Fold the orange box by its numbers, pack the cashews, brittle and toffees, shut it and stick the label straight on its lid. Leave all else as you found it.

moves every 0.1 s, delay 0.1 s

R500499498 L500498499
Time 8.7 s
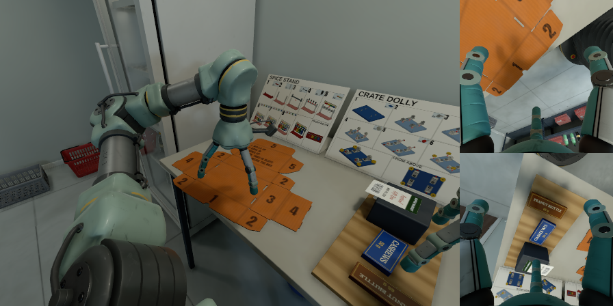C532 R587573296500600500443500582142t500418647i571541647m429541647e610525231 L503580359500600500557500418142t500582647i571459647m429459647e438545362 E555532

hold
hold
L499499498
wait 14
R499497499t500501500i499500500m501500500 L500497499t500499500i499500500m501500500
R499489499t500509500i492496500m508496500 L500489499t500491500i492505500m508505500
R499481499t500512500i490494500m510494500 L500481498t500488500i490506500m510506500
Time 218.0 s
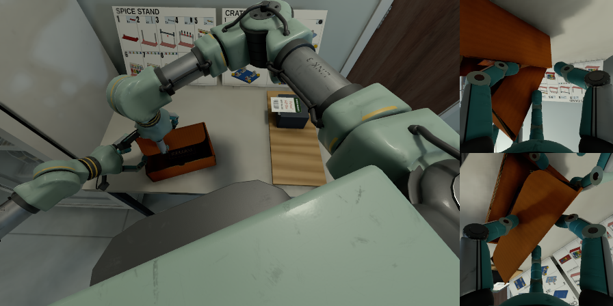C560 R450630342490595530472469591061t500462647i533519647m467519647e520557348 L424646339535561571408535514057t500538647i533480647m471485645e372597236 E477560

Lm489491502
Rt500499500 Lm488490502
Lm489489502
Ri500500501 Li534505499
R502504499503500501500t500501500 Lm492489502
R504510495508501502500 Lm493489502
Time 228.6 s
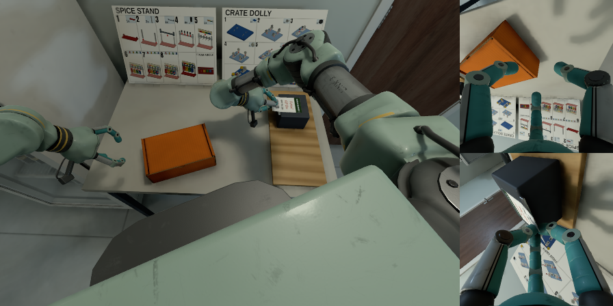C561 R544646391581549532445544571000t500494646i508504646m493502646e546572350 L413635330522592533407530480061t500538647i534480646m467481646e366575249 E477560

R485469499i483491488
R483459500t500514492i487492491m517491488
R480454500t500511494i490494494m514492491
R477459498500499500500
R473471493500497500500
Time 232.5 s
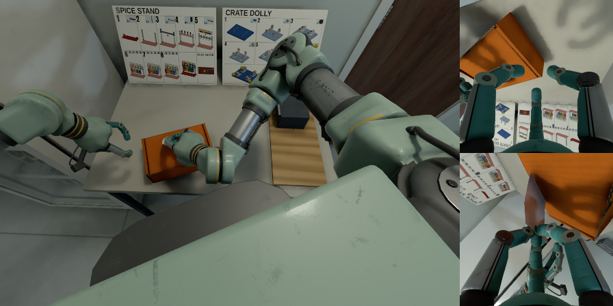C561 R459634339438548562444529422000t500495647i507505645m494503646e538574349 L420636336522595523407527476037t500525647i524486647m477487647e372574262 E477560

R503516492499500500500 L526501525488499501500t500496500i496503500m505502500
R503515491497500499500 L525501523489499501500t500497499i497502499m503502499
R503515491493500498500 L518500516t500492496i490506495m510506495
R503515493490500497500 Lt500498499i497501499m503502499
R503510495492501497500 Lt500495498i493504497m507504497
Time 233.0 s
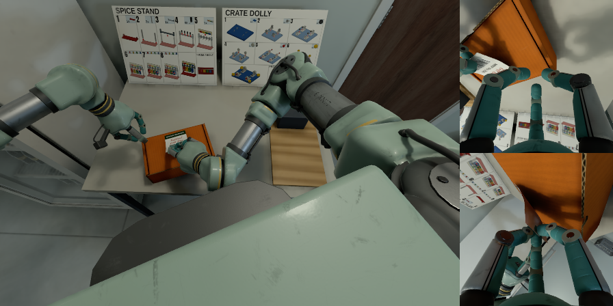C561 R460641336439551561444527421000t500495647i507505645m494503646e540582346 L430638346520598507407521470017t500516645i515492645m486492645e384572280 E477560

R501504497495501498500 Lt500504503i503498503m496498503
Lt500500501i499501500m501501500
Ri489493493 Lt500504502i504498503m495497503
Li503498501m497498501
hold
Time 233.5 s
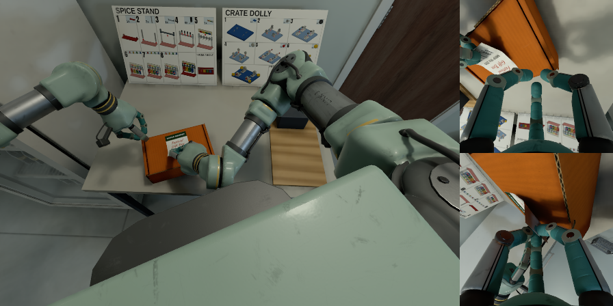C561 R460645335441557557444522420000t500494647i507504645m494503646e540581347 L430637347520598507407521470014t500516646i513493645m487493645e385572281 E477560

hold
L500499499
R500499498
hold
hold
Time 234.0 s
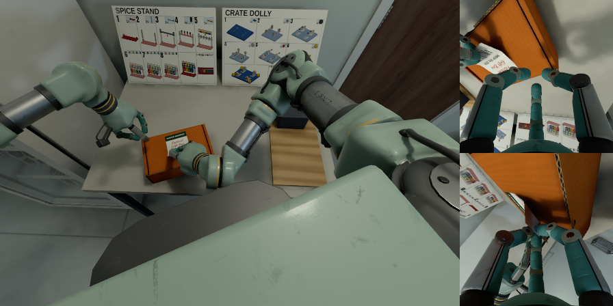C561 R460645335441557557444522420000t500494647i507504645m494503646e540581347 L430638347520598507407521470020t500518647i516491646m485491646e385572281 E477560

R498498497500501500500 L519503505498500504500
R497498496500502500500 L537508511497501507500
R497498496 L550512515497502509500
L549514515497502510500
L542516512498501510500
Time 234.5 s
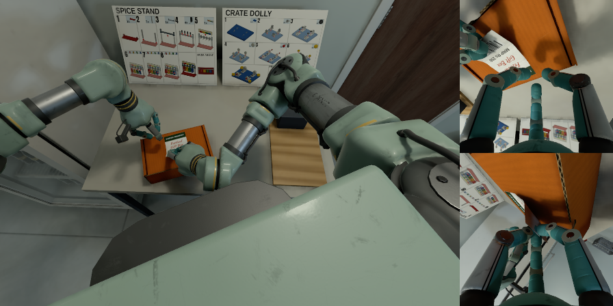C561 R459644334442557558443522421000t500494647i507504645m494503646e538583346 L441641350513599503405513471020t500518647i516491646m485491646e393572288 E477560

L533517509498500509500
L523517505498500508500
L515517503498500506500
L508516501
R500499499 L503514499
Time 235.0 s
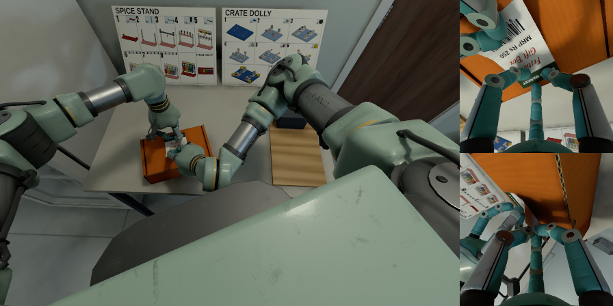C561 R459644334442557558443522421000t500495647i507504645m494503646e538583346 L452649354501600500404501471020t500518647i516491646m485491646e409575298 E477560

L501509498
Li500500501m499499501
Rt500512493i488493492m515491490
Rt500514492i486492491m517490488
Rt500512493i488493492m515491490 L500508498
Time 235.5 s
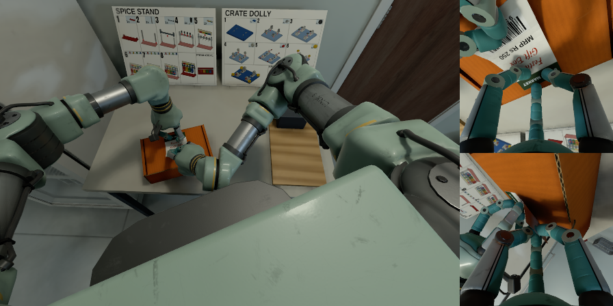C560 R459645335442557558443522421000t500494647i508504645m494503646e538583347 L453650355500600500404500471019t500518646i516491646m485491646e411576300 E477560

Rt500511493i489494493m514492490 Lm498499502
Rt500506497i494497497m507496496 Lt500501501
Rt500500501i499500500m501500500
Rt500499500i501501500m499501500 Li500499501m498498502
Rt500498500i502501500m498501500 Lm497498502
